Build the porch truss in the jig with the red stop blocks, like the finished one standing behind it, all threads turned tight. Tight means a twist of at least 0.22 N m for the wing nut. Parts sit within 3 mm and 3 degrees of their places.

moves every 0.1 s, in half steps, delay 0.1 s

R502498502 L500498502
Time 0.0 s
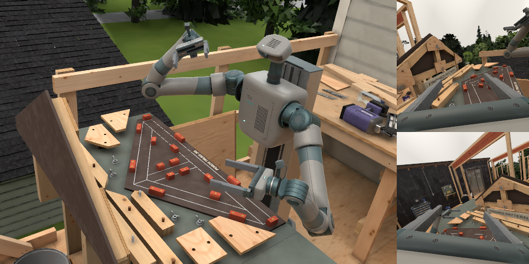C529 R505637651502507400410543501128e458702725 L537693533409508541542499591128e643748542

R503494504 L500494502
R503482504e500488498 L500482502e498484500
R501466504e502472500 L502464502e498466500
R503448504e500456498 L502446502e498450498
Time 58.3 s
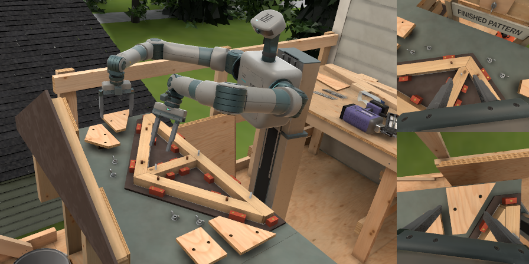C529 R422725679500600500593500536128e459661755 L484709585477590462408493538062e547629543

L562476382504534501500e651508396
R502498500 L565478384504534501500e659516407
L563478388505532503500e664524417
L560480393504530501500e656530432
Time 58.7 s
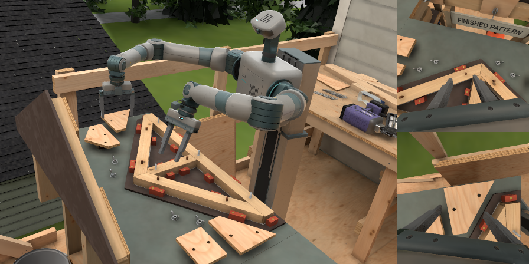C529 R422726679500600500594500534128e459661756 L495706564469590470418490556062e576631525

L550482408502526502500e631530452
L540484428502522502500e606526467
L526490456
L513494480500506500500
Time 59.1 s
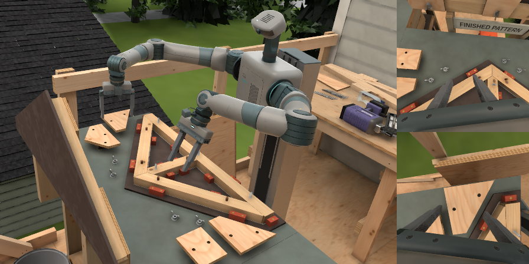C529 R422726679500600500594500535128e459661756 L502703551465591477426488566062e593635519

hold
hold
hold
hold
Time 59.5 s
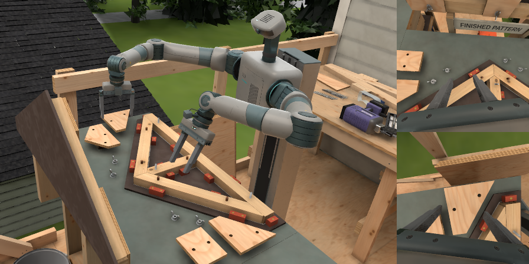C529 R422726679500600500594500535128e459661755 L502703550464591477427489567062e597636518

hold
L501498504
hold
hold
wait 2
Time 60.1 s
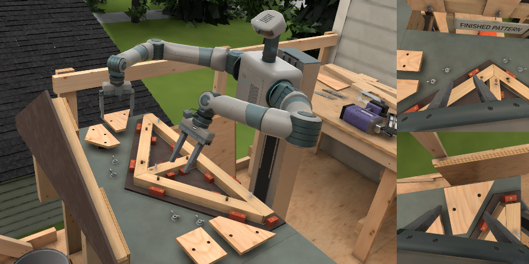C529 R422726679500600500594500535128e459661755 L502703550465591477427489567062e597636518

R502514502
R500532502
R500542502
R502538502
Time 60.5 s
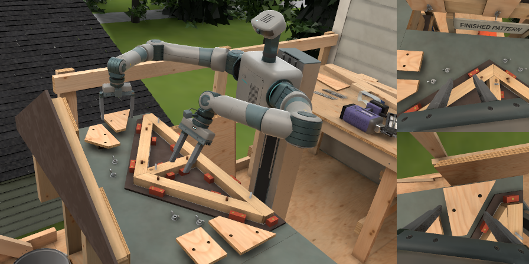C529 R422729679500600500594500535128e459662756 L502703550464591477427488567062e597636518

R502522500
hold
hold
R502500502500500500460
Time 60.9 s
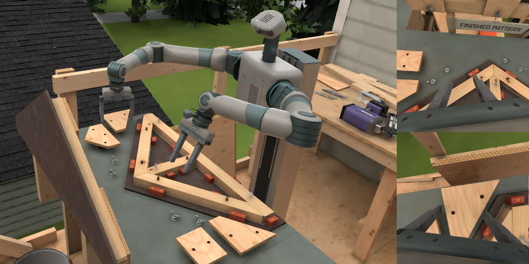C529 R422733679500600500594500535128e459665755 L502703550465591477427489567062e597636518

R502500502500500500460
R502498502500500500460
R502498502500500500490
R502498502500500500490
R500498502500500500490
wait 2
